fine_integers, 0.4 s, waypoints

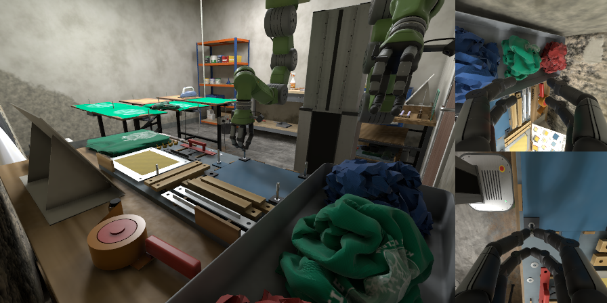R 381 -168 80, 1 -3 -100, 100 3 1, 3, tips 18 -8 147, 18 11 147, -18 4 146, -18 -8 146. L 520 290 305, 64 1 -76, 76 1 64, 49, tips 18 33 146, 18 -32 146, -18 -32 146, -18 33 146. Base. Camera 1051 349 356, -71 -62 -33, -66 75 -1
38087,-16782,7979,21640,22403,-282,280,1843,-765,14691,1842,1115,14679,-1842,446,14616,-1842,-766,14583,52038,28954,30464,18090,18266,6723,4904,1843,3281,14645,1842,-3223,14606,-1842,-3222,14606,-1842,3298,14629,0,0,0

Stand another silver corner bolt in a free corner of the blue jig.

38085,-16780,7838,21635,22400,-293,754,1877,-1064,14681,1842,1357,14689,-1842,723,14626,-1842,-1040,14578,52021,28951,30471,18094,18266,6734,4924,1843,3280,14650,1842,-3256,14612,-1842,-3255,14612,-1842,3330,14611,2,2,2
